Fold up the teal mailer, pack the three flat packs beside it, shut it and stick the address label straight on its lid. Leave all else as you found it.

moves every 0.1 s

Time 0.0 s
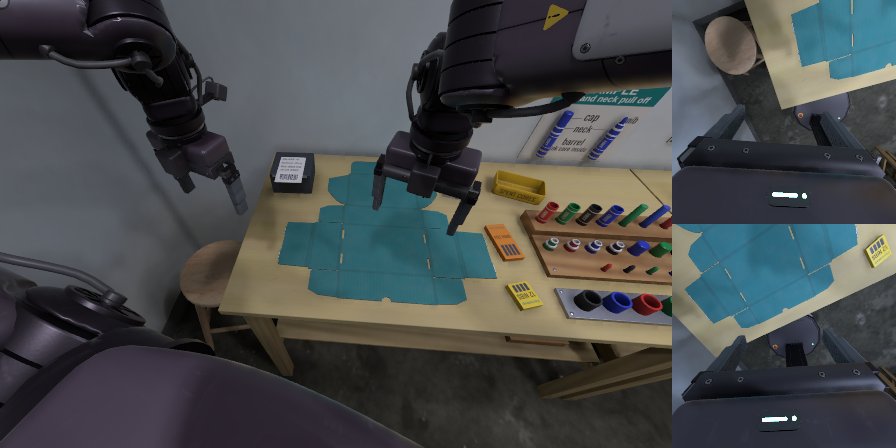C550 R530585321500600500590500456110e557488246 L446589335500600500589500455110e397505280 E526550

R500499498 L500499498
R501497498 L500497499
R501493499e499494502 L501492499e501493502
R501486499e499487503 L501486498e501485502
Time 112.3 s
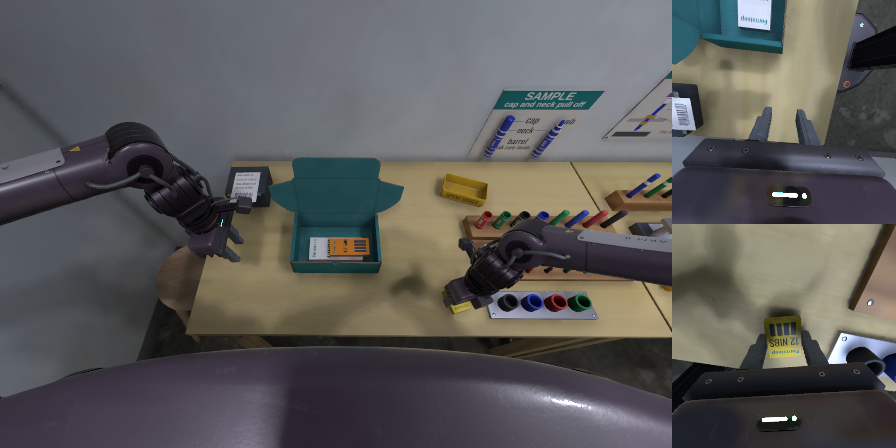C558 R577678300500600500596500527049e623560265 L444642318516599500499500400034e378555272 E500558

R499466499500499500500
R496462500500497500500
R490465503500492500500
R483472506500488500500
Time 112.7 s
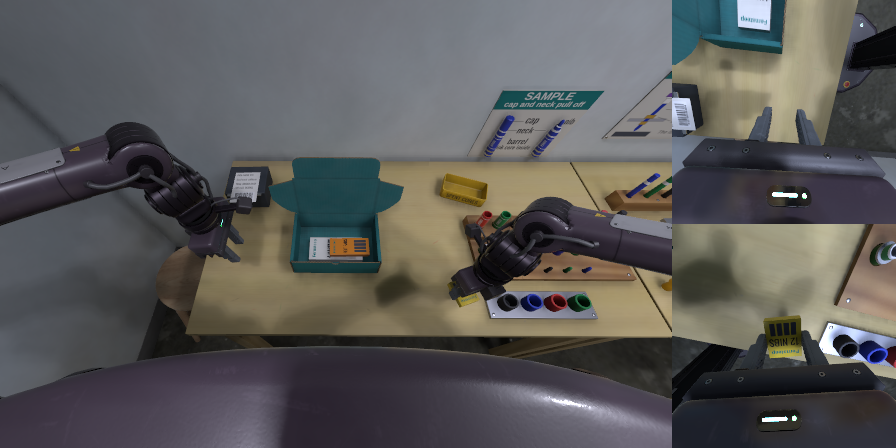C558 R575663301500600501594500533049e625555261 L444642318516599500499500400034e378555273 E500558

R474481509500486500500e489494525
R467489512500484500500
R462494514500483500500
R459497515500482500500
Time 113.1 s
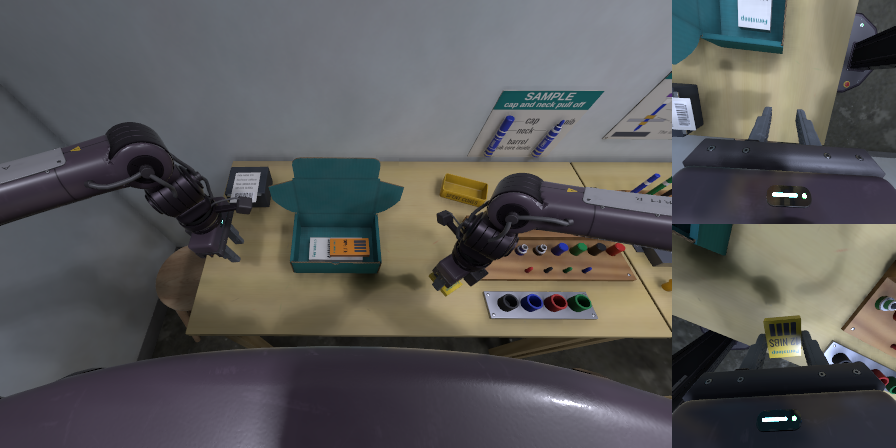C558 R562657306500600500584500554049e619554273 L444642318516599500499500400034e378555273 E500558

R459499515500482500500
R459498515500482500500
R459498515500482500500
R459498515501481500500e462498533
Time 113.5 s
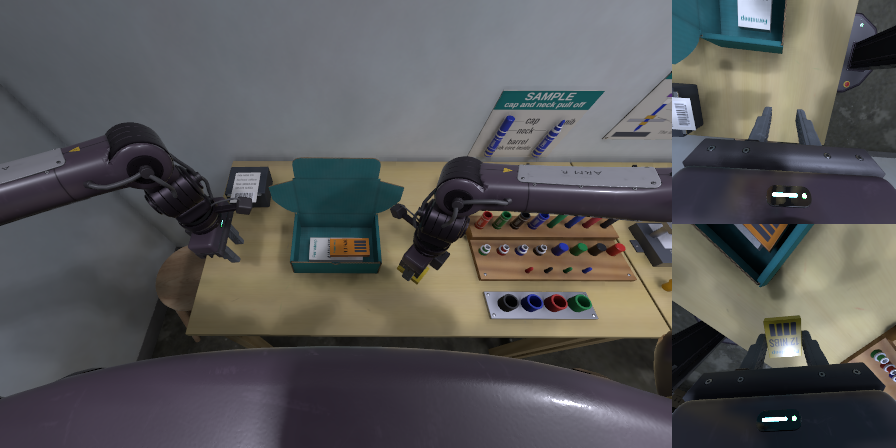C558 R546657312500600500568500573049e606556289 L444642317516599500499500400034e378555272 E500558

R459498515501481500500e463498529
R459498515500482500500e460502526
R459499514500482500500e459502523
R459498515501482501500e459498520
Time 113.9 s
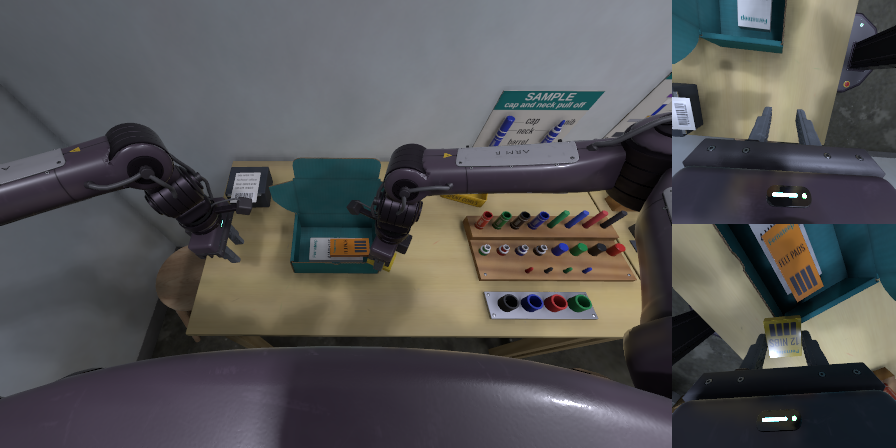C558 R526657320501600500541500591049e589556301 L444642317516599500499500400034e378555272 E500558

R459497516500482501500e458500517
R460498515500482500500e458500514
R460498515501482500500
R460498516501483500500
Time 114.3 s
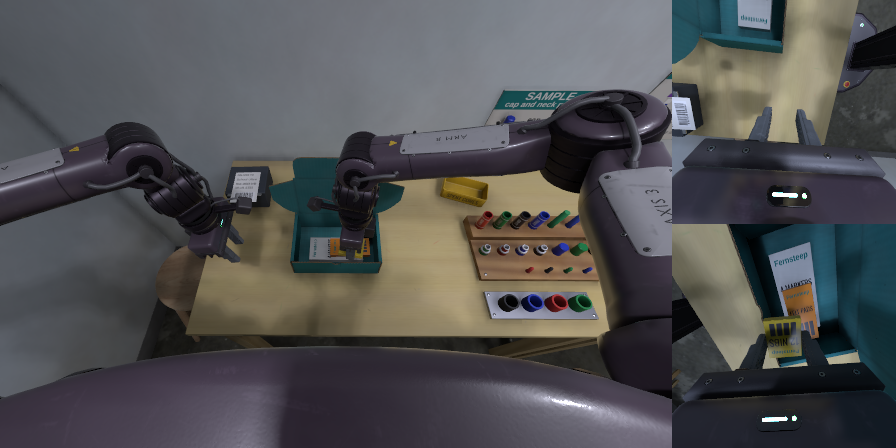C558 R507656328500600500515500599049e571555307 L444642317516599500499500400034e378555272 E500558

R458498516500487500500
R458498515500493501500
R465498513501497501500
R474498509
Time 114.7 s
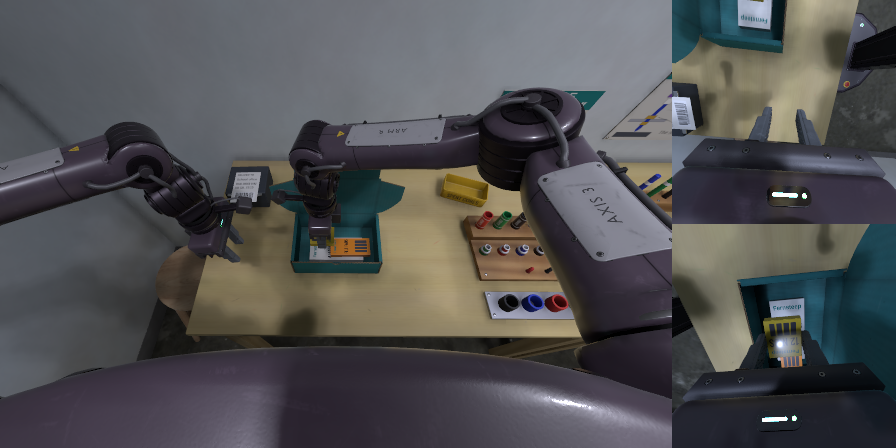C558 R490655335500600500501500600049e553556309 L445642317516599500500500400034e379555272 E500558

R487498504
hold
R502500499
hold
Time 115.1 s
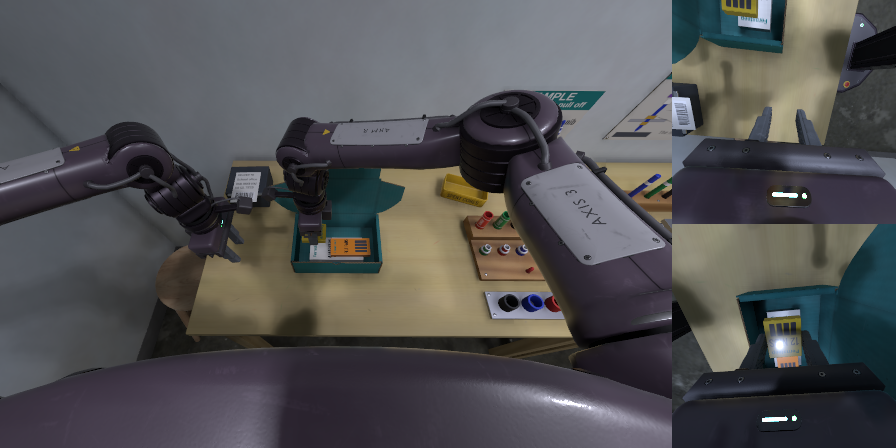C558 R486655336500600501501499600049e549556309 L445641317516599500499500400034e378555272 E500558

R501502499
R501513499
R501526499499500500500
R501532500
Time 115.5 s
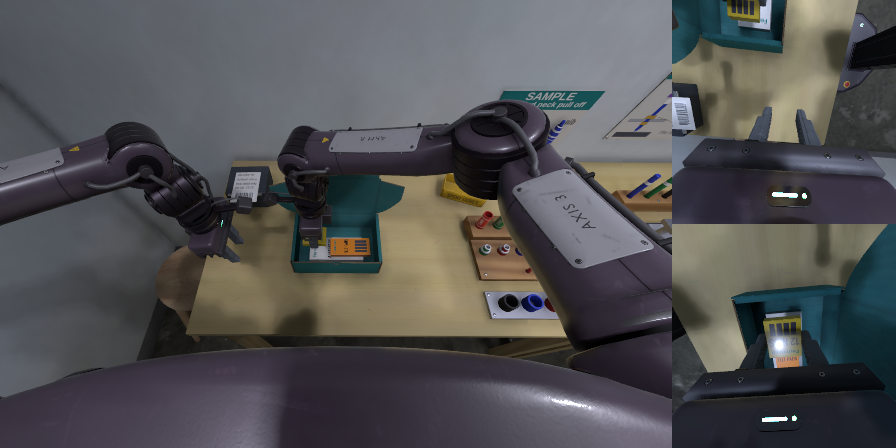C558 R486661337500600500501500600049e547560308 L445641317516599500499500400034e378555272 E500558

R502533500e486517495
R502529499
R501523499500500500510
R501513499
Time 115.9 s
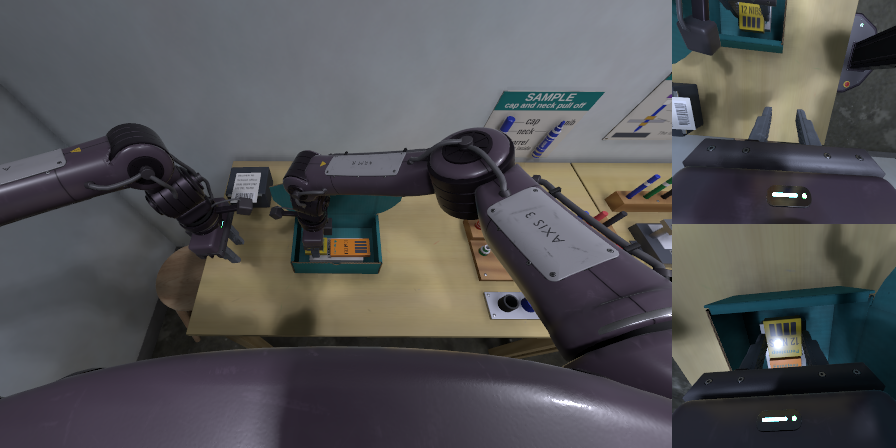C558 R486675337500600499501501600049e542567306 L445642317516599500499500400034e378555272 E500558

hold
hold
hold
hold
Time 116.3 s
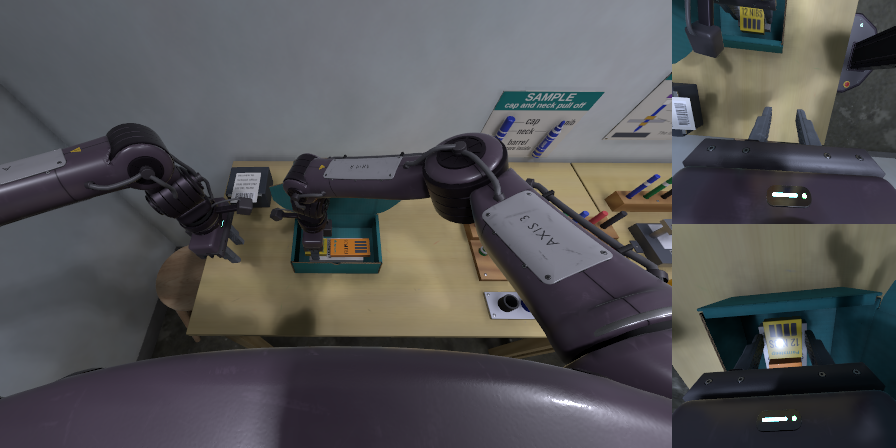C558 R486676337500600499501501600059e542568305 L445642317516599500499500400034e379555272 E500558

hold
hold
R501497498
R501485499
R502471499
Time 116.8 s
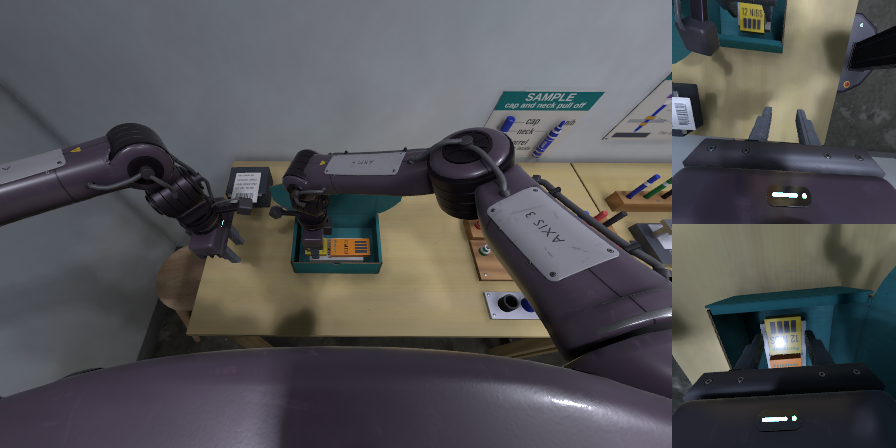C558 R486672337500600499501501600059e543567306 L445642317516599500499500400034e379555272 E500558

R503463499
R506462499
R512466498
R520473498
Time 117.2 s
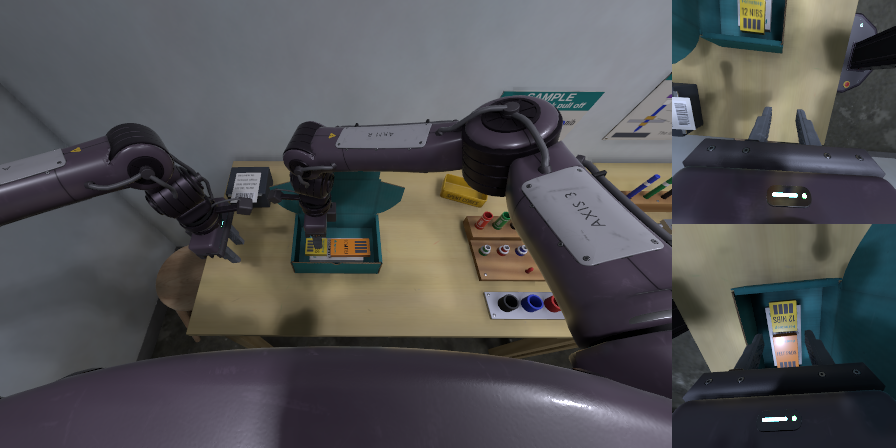C558 R490656337500600500501500600059e550558309 L445642317516599500499500400034e379555272 E500558

R530482498500500501500e533486501
R539488497500500502500e541487499
R545490497500500503500
R548491497500500504500
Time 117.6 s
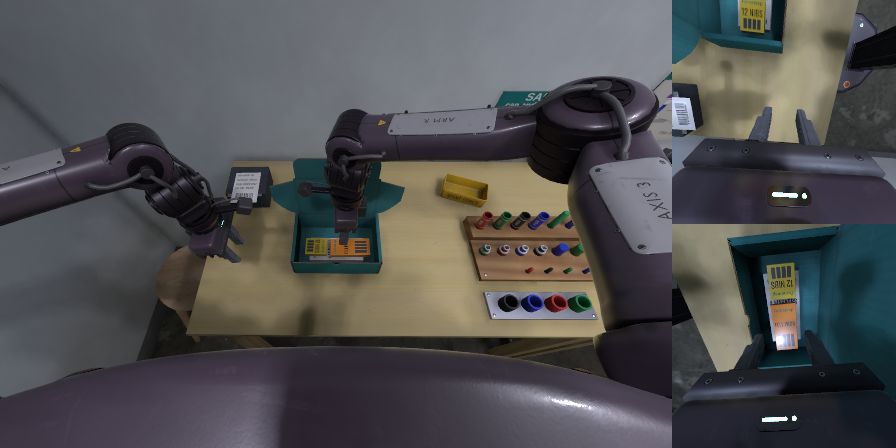C558 R504651336497600500501500600059e568552308 L445642317516599500499500400034e378555272 E500558

R549491497500500504500
R549491496499500503500
R548491497499500503500
R548491497500500503500e542491479
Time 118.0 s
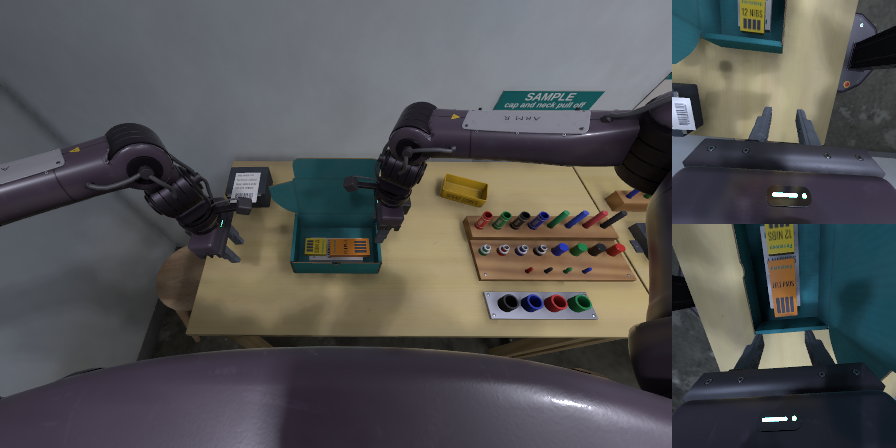C558 R528647335491600500501500600059e590549301 L444642317516599500499500400034e378555272 E500558

R549492496500500503500e540490476
R549492497500500504500
R548491497500500504500
R546491497500500503500
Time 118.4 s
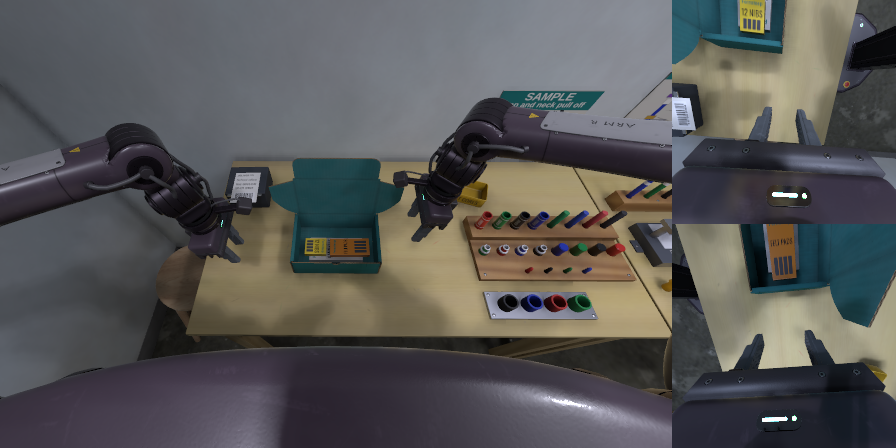C558 R549643334485599500501500600059e607546288 L444642317516599500499500400034e378555272 E500558

R538493497
R527495498
R513497499500500500500
R504499499
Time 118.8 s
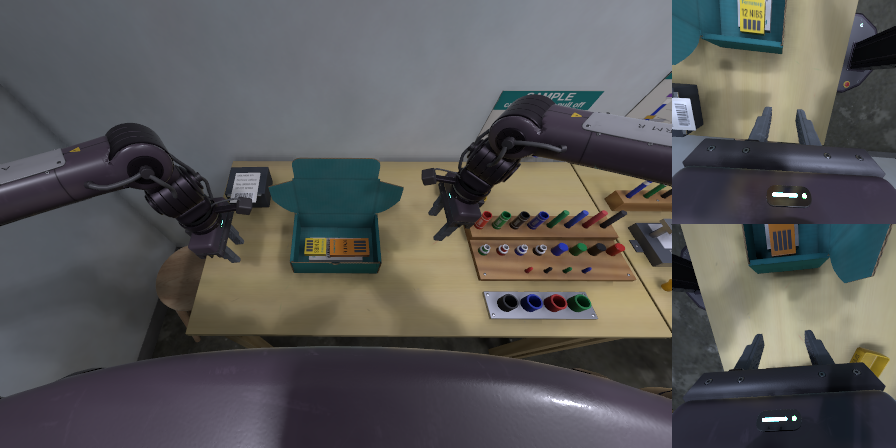C558 R559642333484599500501500600059e614546281 L444642317516599500499500400034e378555272 E500558

hold
hold
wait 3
R499499499
hold
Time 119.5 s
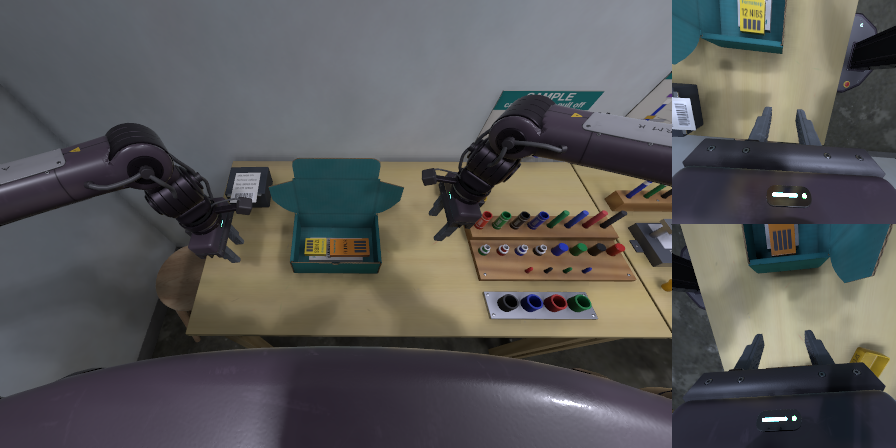C558 R559642333485599500501500600059e614546281 L444642317516599500499500400034e378555272 E500558

hold
hold
R497493511500500500481 L501496512500500500506
R495487525 L501492525
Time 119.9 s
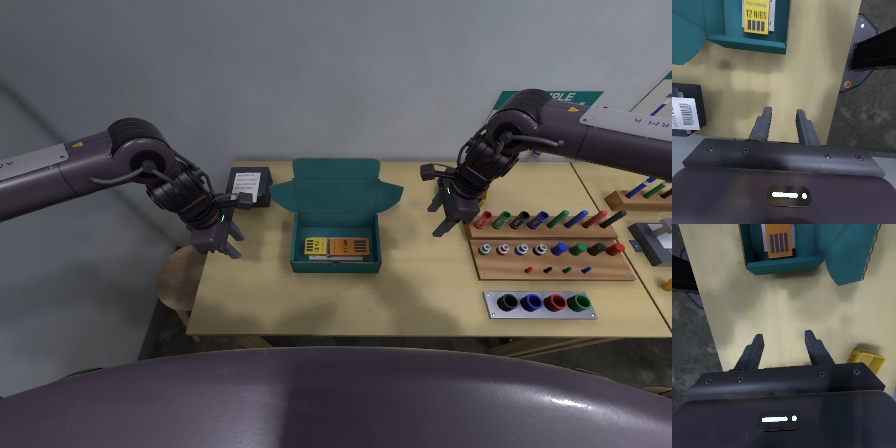C558 R558640337484599500501500600059e613546283 L444641322516599500500500400034e378555274 E500558

R492483536499500500500e476490525 L502489536499501500500e516493526
R490482539e471489527 L502488541e520486531
R486484534 L503487544
R482491524500501500500 L503487543500500500500
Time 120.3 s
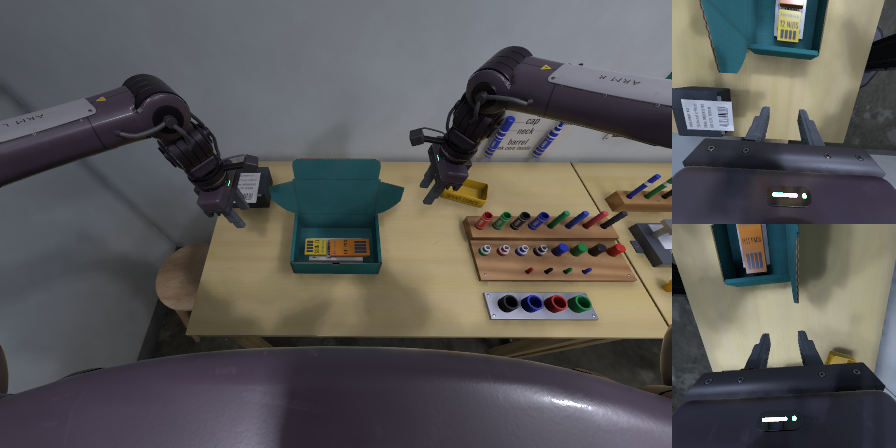C558 R553634352485599498502502600040e603542291 L446636339516599498499499400040e386551284 E500558

R475498515 L503487539
R470504508500500500500 L504488535500500501500e530477526
R469509503 L510493528e530478524
R473509501500500500470 L516497523
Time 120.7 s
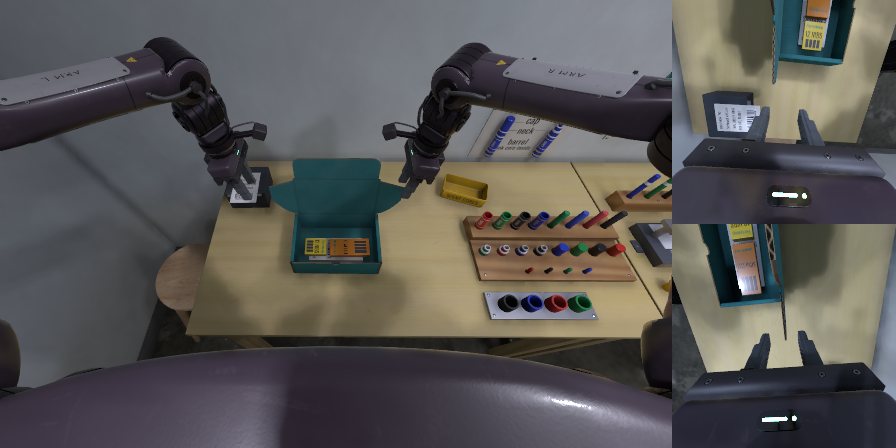C558 R540636356485599498502502600040e593543299 L449632354515599498499498400040e398544294 E500558

R485506499 L523504513500501500500
R495501499500500500460 L529507507
L530509502
R501499498501501500500 L526509500501500500470
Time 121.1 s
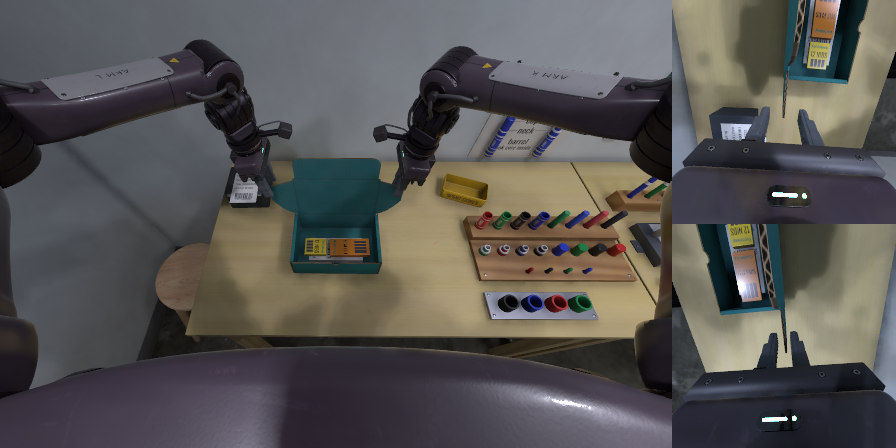C558 R537637356485599498502503600010e590544300 L461636358516599497498498400040e407546301 E500558

R501499495501508500500 L515505499
R499500492500516500500 L504501498500500500460
R499500491500519500500
R498500491500519500500 L499499498500498500500
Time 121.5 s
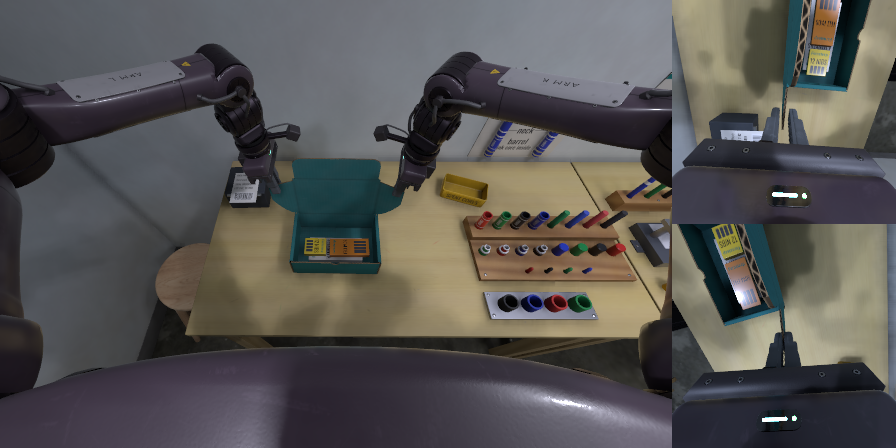C558 R537637354485599502525501597002e593546298 L463636358516599498498498400005e409547302 E500558

R498500491500519500500e503501498 L499500496500491500500
R497500492500519500500e503501499 L500500493500484500500
R497500492500520500500 L500501491500482500500
R496500492500520500500 L501501490500481500500
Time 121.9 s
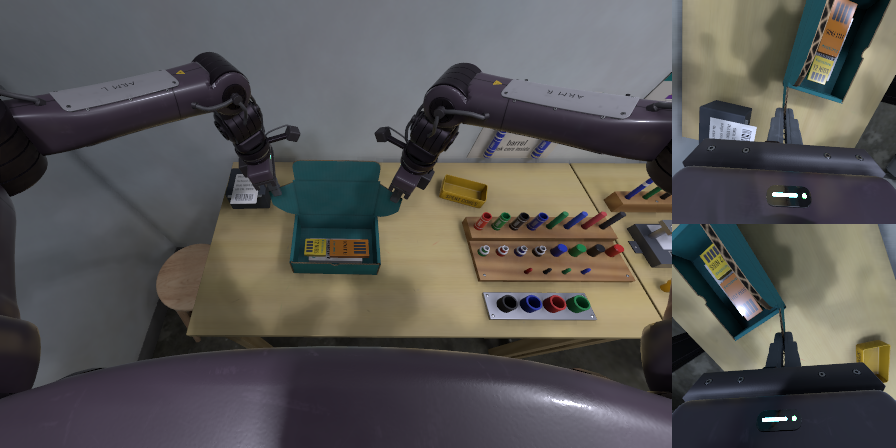C558 R536638351487599507552501585002e596548297 L463638356515599502521499402002e406549301 E500558

R496500493500519500500 L502501490500480501500
R495500494500519500500 L502501491500480501500
R495500494500520500500 L503501491499481500500
R495500494500520500500 L503501491499481500500
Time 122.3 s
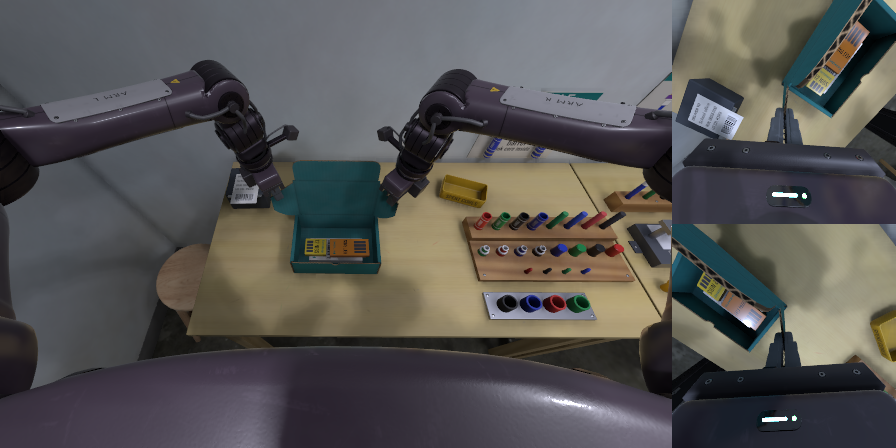C558 R534638348490599511575500567002e597550297 L465638352514599507549499413002e403551299 E500558

R494500494500519500500 L504501492500481501500
R494500494500519500500 L504501492499480501500
R494500494500519500500e493501505 L505501492499480500500
R494500495500519500500 L505501493499481500500e505501504
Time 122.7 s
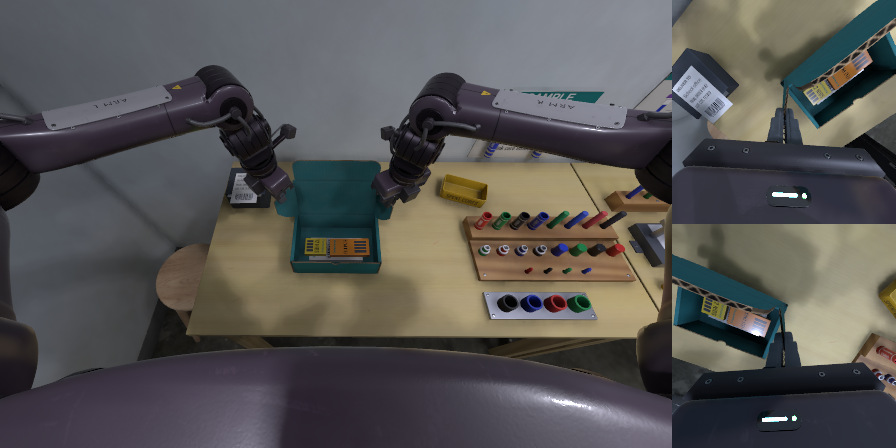C558 R531637347493599514591500542002e596550298 L467636350511599511572500431002e402552298 E500558

R493500496499519500500 L505501493499481501500e506500503
R493499497499519500500 L506501494499480501500e507504504
R493500497500519500500 L506501495500480500500e509500506
R493500496501519500500 L506501494500481500500e509495506
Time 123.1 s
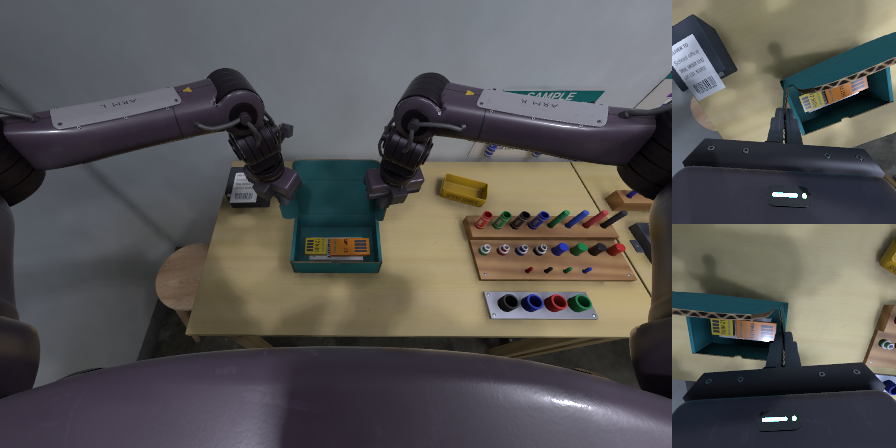C558 R528637346498599516599500514002e592551300 L469636348507599514589500455002e404552299 E500558

R493500498500519500500e486495507 L506501496500481500500e511495507
R493500498501518500500e487493507 L507500497500480500500
R496504492507511500500e498498501 L507500497500480500500
R499508486513504500500 L507500497499481500500e513495508
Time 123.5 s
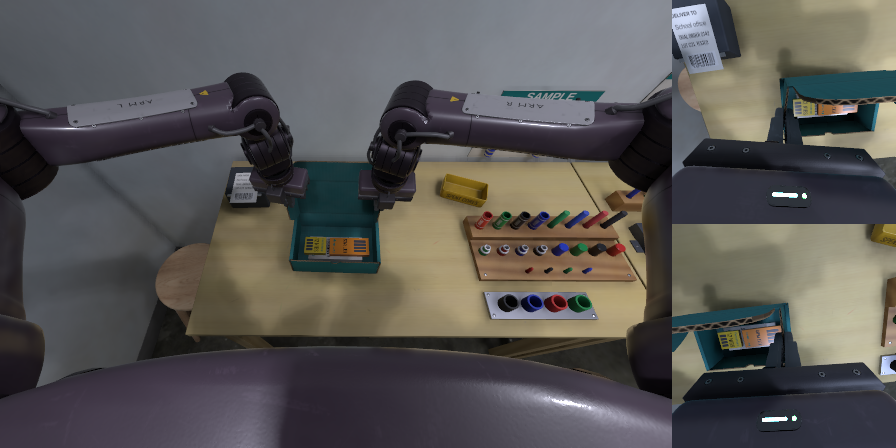C558 R526637343502597523600500493002e589549301 L472637346503599516599500483002e408551301 E500558

R501512482516500500500 L508499497499481500500e515493508
R501514480516499500500e511518493 L507498497501482500500e512499507
R501517481515500500500 L504502492506488500500e501503501
R500520481513500499500 L500506486511496499500
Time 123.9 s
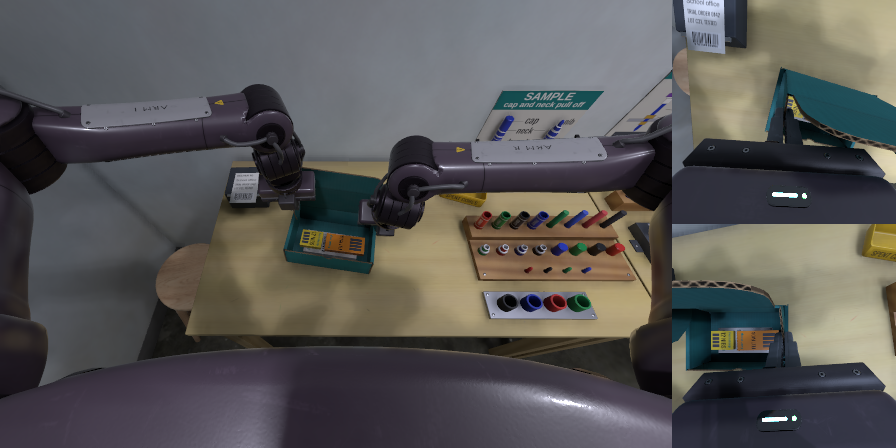C558 R525642337501588548600502493002e593554299 L475638345499597526600500503002e410550303 E500558

R500522482512499499500e501523495 L497510482512499499500
R499524484511499499500e505531493 L497512482512499500500
R500525486509500500500e506530491 L499513483513499500500e494516495
R501525488508500500500e506524490 L500514484513500500500e495517495
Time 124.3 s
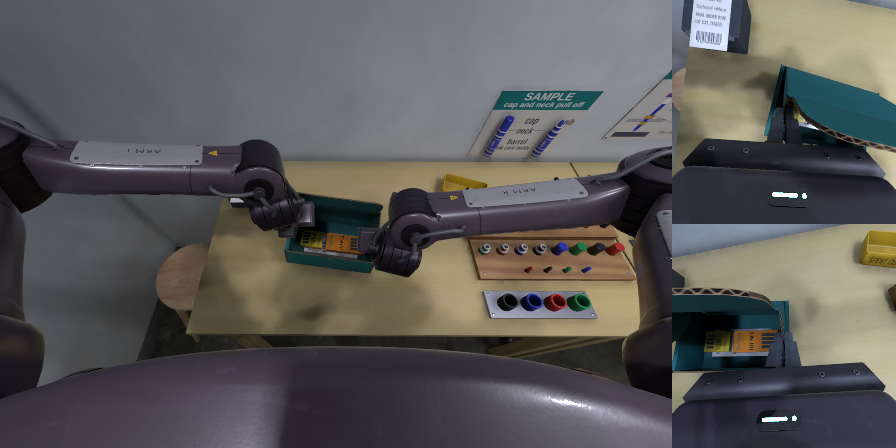C558 R525648332501576565600504494002e595564297 L475643338500587548600498503002e405555301 E500558

R502524489506499499500e505515493 L500515486511500501500e497519494
R502524491504499499500e500504498 L500515488510500500500e496523492
R502524492502499499500e494499504 L500516488509500500500e494524490
R502524493501499498500e490498507 L500517490508500500500e495520492
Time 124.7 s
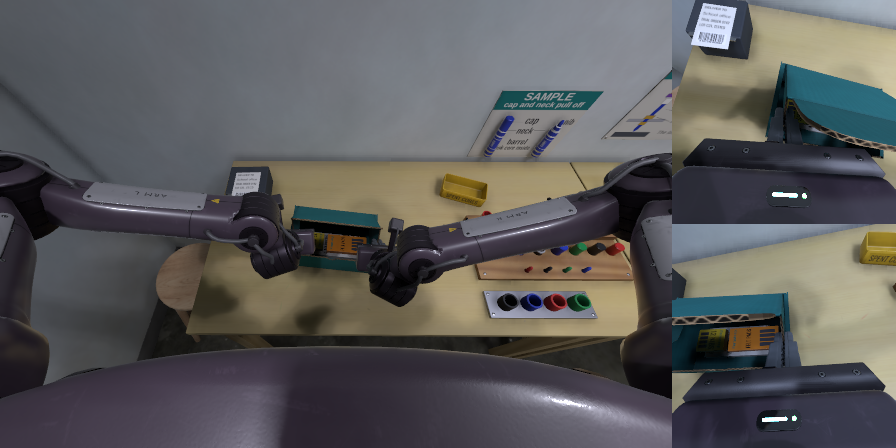C558 R525655329501569573600504494003e596566297 L474650333501576565600497502002e402565297 E500558

R502522495500499498500e488500507 L500517491506499500500e497511495
R502520496499500499500e490502505 L500517493504500500500e501503500
Re496504501 L501517494502500500500e505500503
L502517495501500500500e509502504
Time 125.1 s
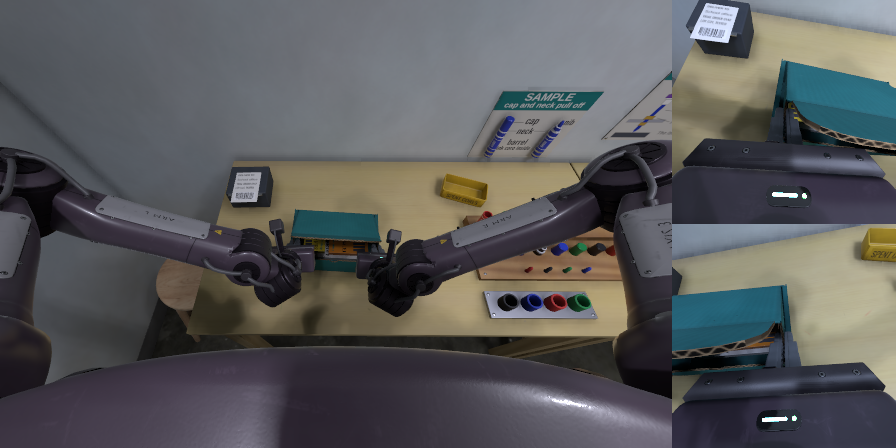C558 R525660329502567575600504494002e591565300 L474657330501569573600497502002e404565298 E500558

R502506498 L502517496500499500500e508505505
R502505497 L502514497500499500500e507507502
L501509498
L500508498497499501500
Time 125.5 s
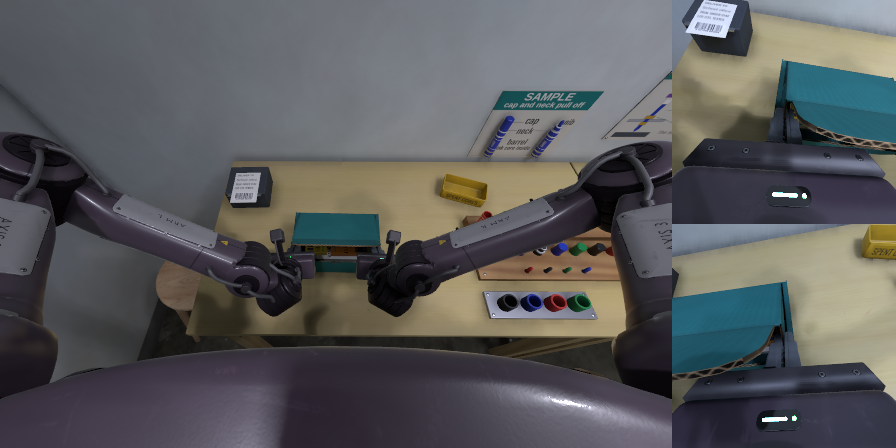C558 R525661328502567574600503494002e590566300 L474660329501566575600496502002e409563301 E500558

hold
hold
R500500497498500500528 L500507498496499500528
Re508505495 L500506498
R500499497
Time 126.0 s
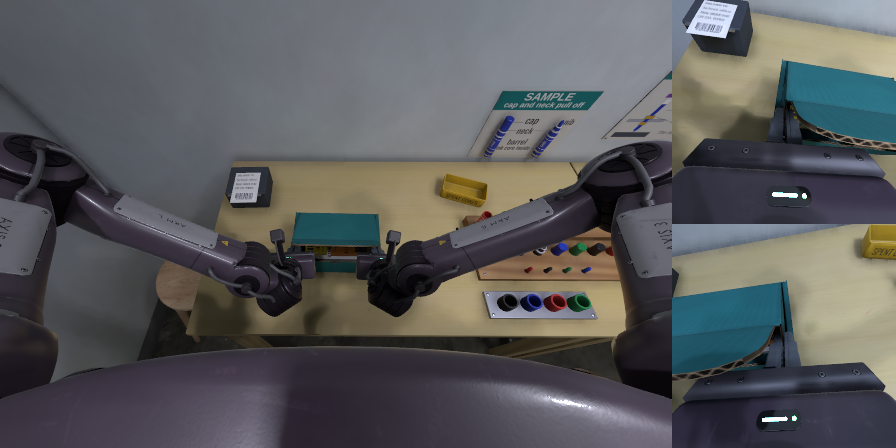C558 R525661328502567574600503494002e590566299 L474660329501566575600496502002e409563301 E500558

hold
hold
hold
L501499498499500500500
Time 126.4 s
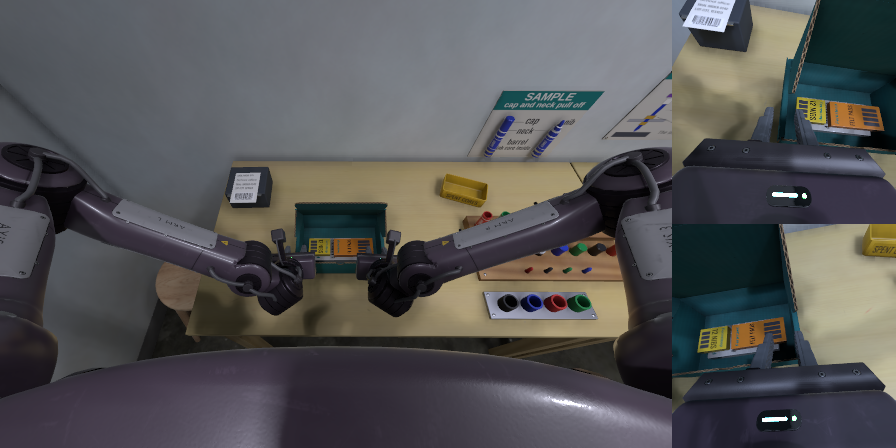C558 R525661327502568573600503494030e592567298 L474661328500568573600497503030e407565299 E500558

R499500497496500500500e513512489 L502499496496500500500
R499499495492500500500e524522478 L501499495492500500500
R500497492488500500500 L500498492488500500500e479525477
R500496490486499500500 L500497490486500500500e485529477
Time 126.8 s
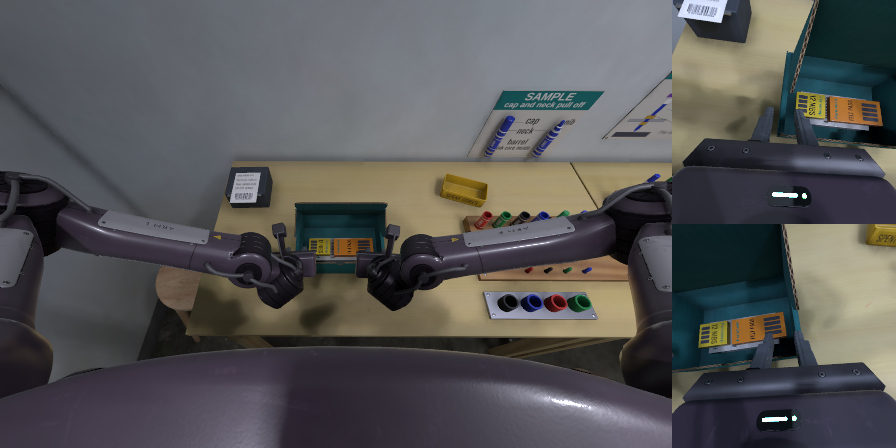C558 R525661325502576565600503494030e600576289 L475661327500576565600497503030e400572293 E500558

R506496490484500500500 L495496490484500500500e490525480
R510494492483500500500 L489494491483500500500e494512488
R514494496490495500500e514498486 L486494494487505501500e490497492
R513495500502489502500e531481478 L487495498494513502500
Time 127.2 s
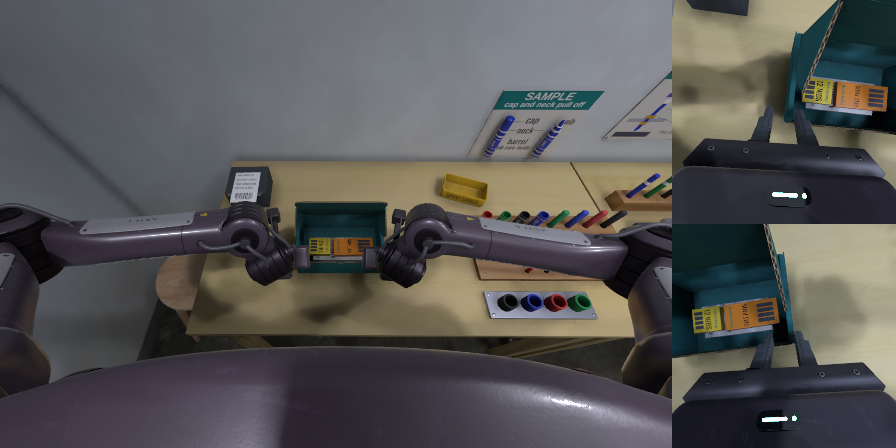C558 R529659322500588547600502497030e605583280 L471659323502589546600498500030e395578286 E500558

R513494501508485503500 L488495500498517502500
R513492501510484503500 L488496499499518501500
R511492503511484504500 L488496499499519501500
R511492504511484504500 L488496500500519501500
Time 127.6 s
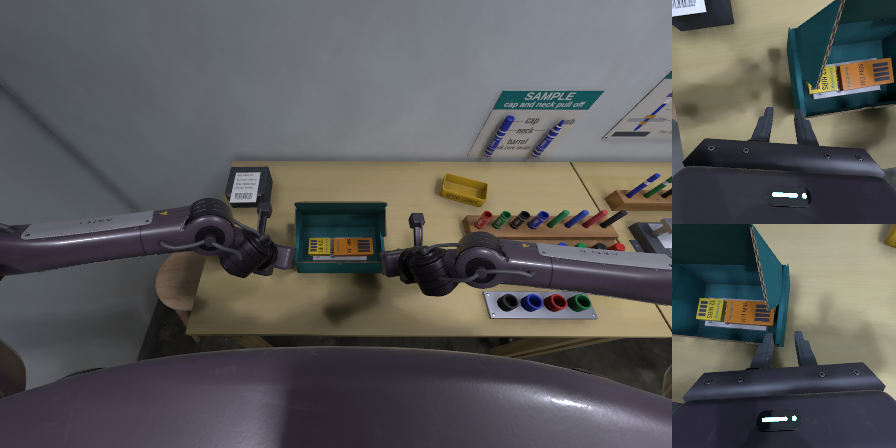C558 R534656323484581556598505520030e619571268 L465657324511590542596500473030e385571279 E500558

R511490506510484503500 L488496501500518501500
R509488506510484503506 L488497501499518501540
R508487506511484504500 L489497504499518501540
R507487506510484503500 L491497507499518501540
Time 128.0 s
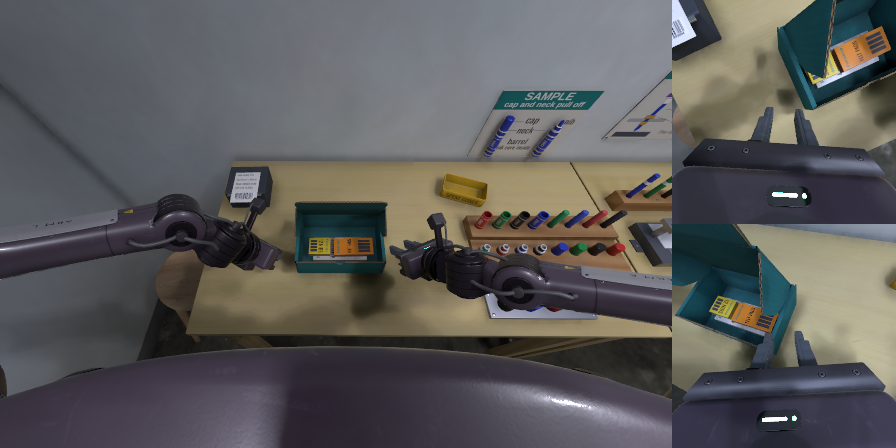C558 R539652326466571562590505544030e626565257 L460656325521591536585501448030e379566272 E500558

R504487507510484503500 L496497509499519501540
R502486507510484503500 L499498511499519502540e503494508
R501486507510484503500 L502500512499518502539e506496512
R500485508509484503500 L503500512499518501500e508497513
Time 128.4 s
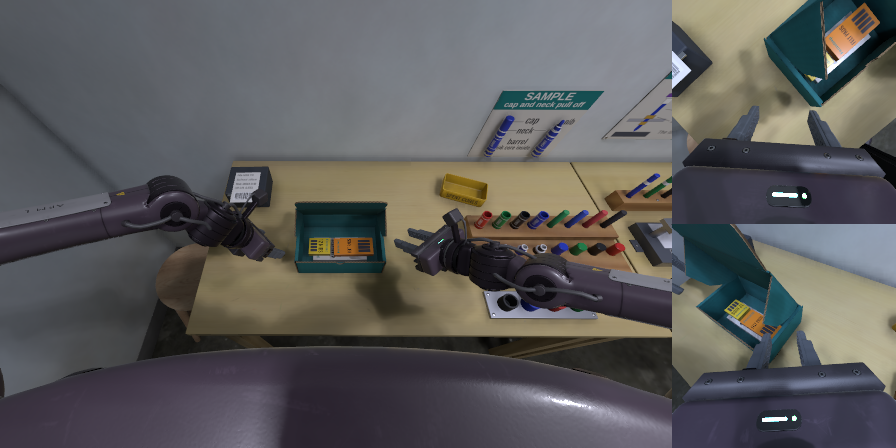C558 R540646329448560561576500565036e628561251 L459655330528592528567502426070e380564274 E500558

R499485507509485504500 L504500511499518501500
R498484506510485504500 L503499511499518501500
R498484506510484503500 L504499511499518501500
R498485507509484503500 L504499511500518501500
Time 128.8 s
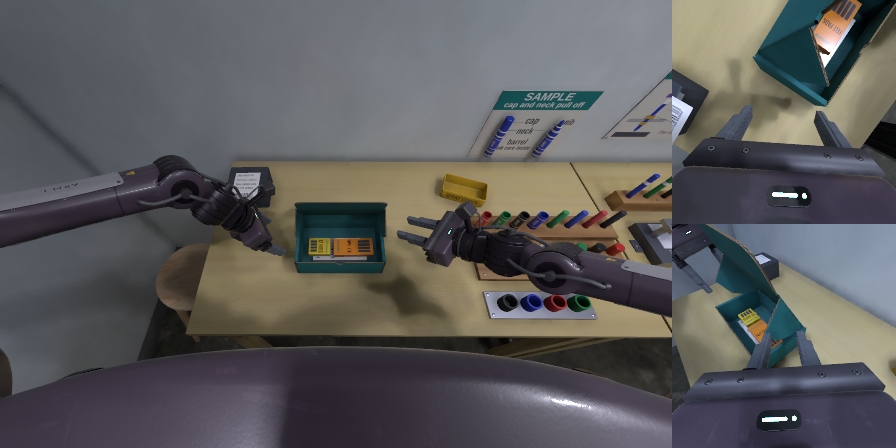C558 R539639333431548554559493581036e628559250 L461655335533593518544501410090e384563280 E500558

R497485506509484503500 L505501510499518501500
R497484505510484503500 L506503509499518502500
R497484504509484503500 L509504507499518502500
R496484503509485503500 L510505503499517501500
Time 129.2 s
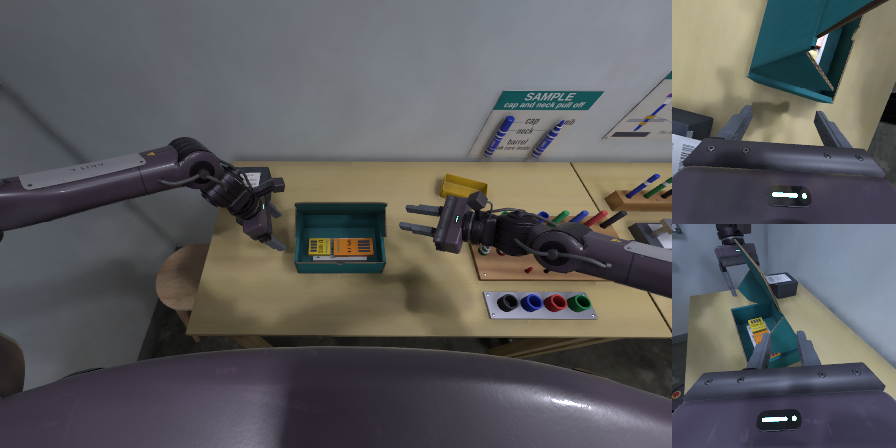C558 R538633335417538541538483591036e627560252 L464657339534594507517501401090e390563287 E500558

R494483502510485503500 L512506500500515501500
R493484501510484503500 L513507498500512501500
R492484500509484503500 L509505498500507500500
R491484499509484503500e494499518 L503502499500503500500
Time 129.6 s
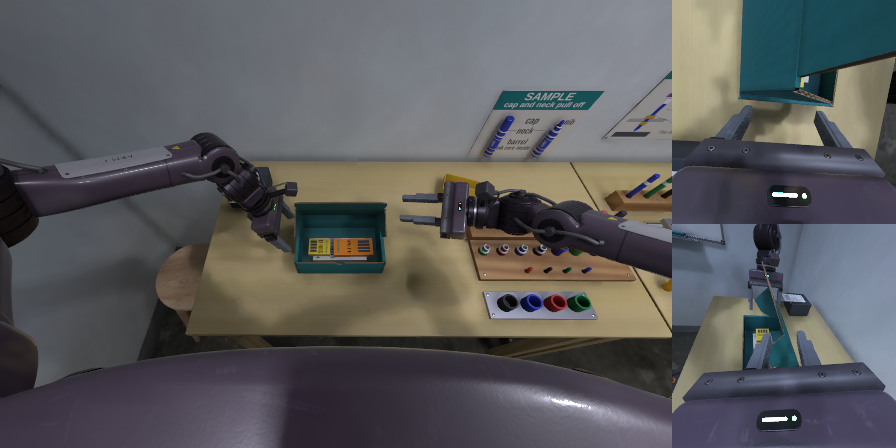C558 R536626336408529525517471594036e626560257 L469660339534594500499500400090e396564292 E500558

R490484498508486503500e494498518 Le504497504
R489484497507489502500
R492489497505493501500
hold
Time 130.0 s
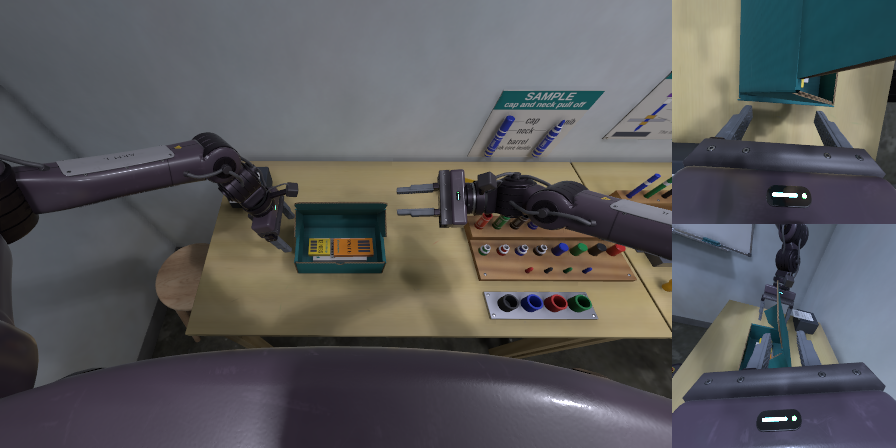C558 R532620336404524512502461592036e624559262 L469660339534594499498500400090e396563293 E500558

hold
R493504497501500500494 L506506498500499500500
R486508495501499500486 L510513497
R481508497 L507518498
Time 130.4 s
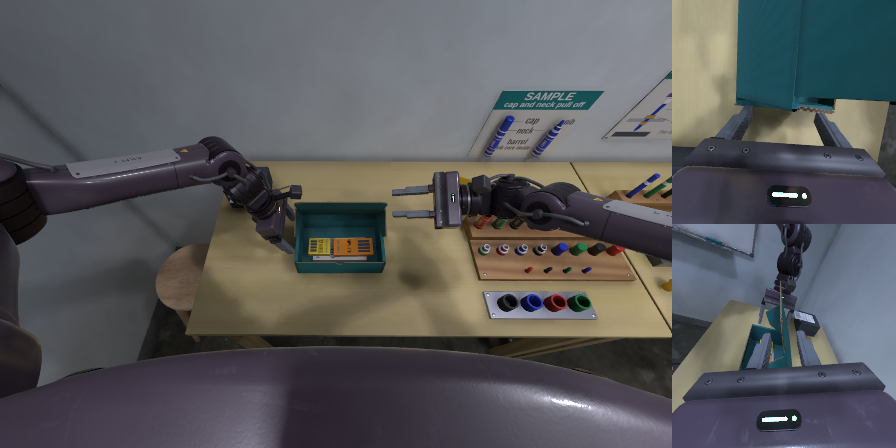C558 R529622335404524511501460592036e623560264 L472663339534594500499500400090e398565294 E500558

R480505500500500500480 L502519499
R484503501 L499518498
R489503503
R495503504
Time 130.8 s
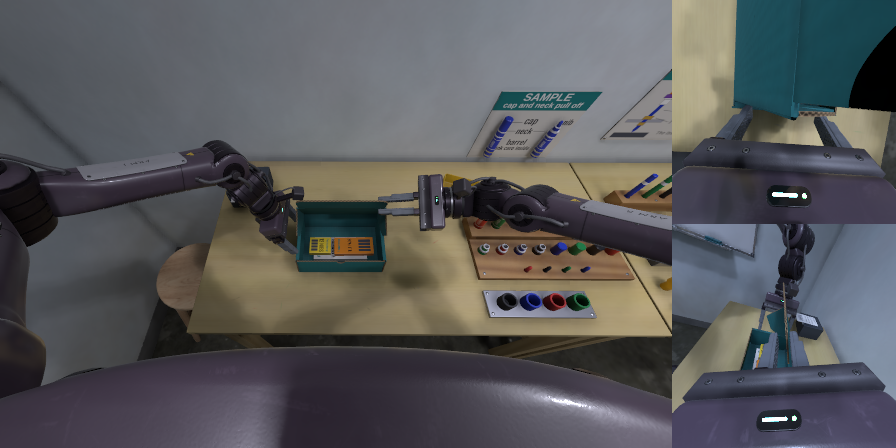C558 R523623336404524511501460591016e621563270 L473664341536593500499500400090e399566296 E500558

hold
hold
R500499501500500500484
hold
hold
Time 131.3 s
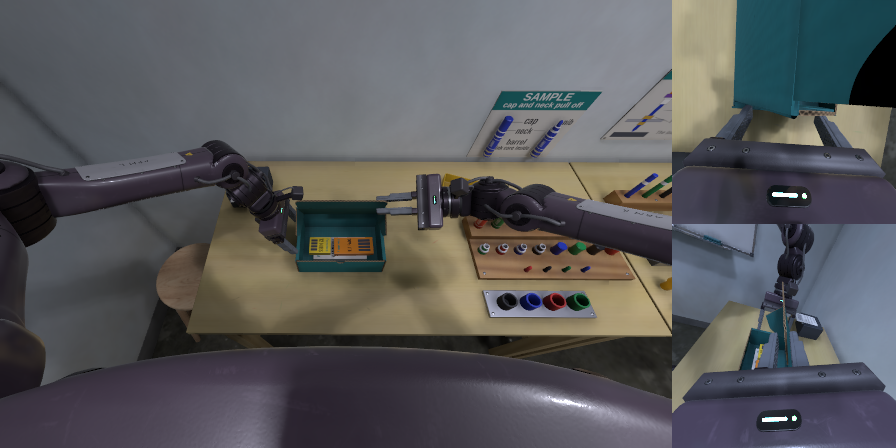C558 R522624337404524511501460592014e621563270 L473664341536593500499500400090e399566296 E500558

hold
hold
hold
R500500500502500500500
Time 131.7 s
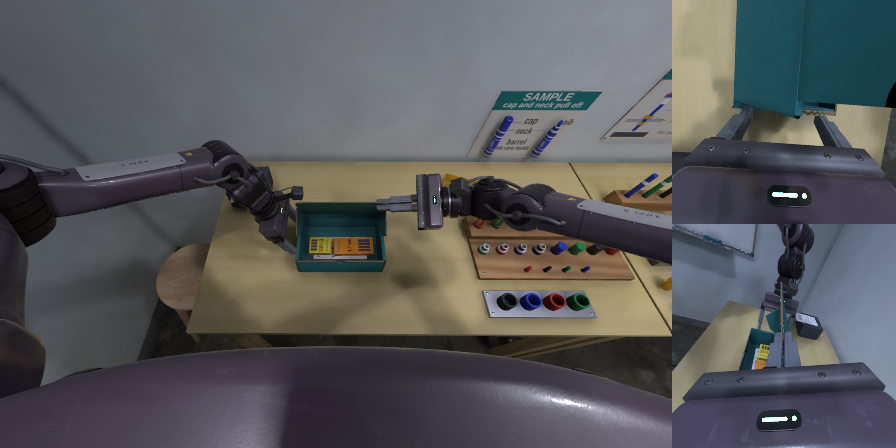C558 R522624337404524511500459591002e621563270 L473664341536593500499500400090e399566296 E500558

R500502499508500500500
R500503497515500500500
R500504496518500500500
R500504497518500501500
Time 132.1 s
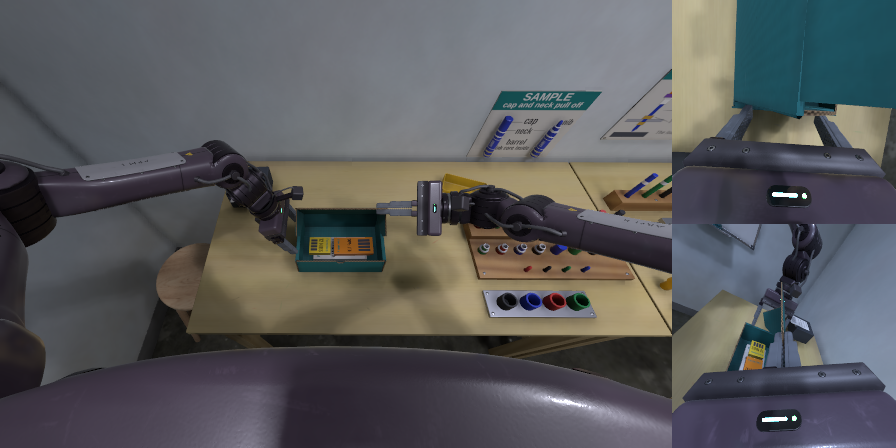C558 R522625335404521516500440580002e622563269 L473664341536593500499500400090e399566296 E500558

R500504497518500501500
R500504498519500500500
R500504498519500500500e499503500
R500505499519500501500e499503501
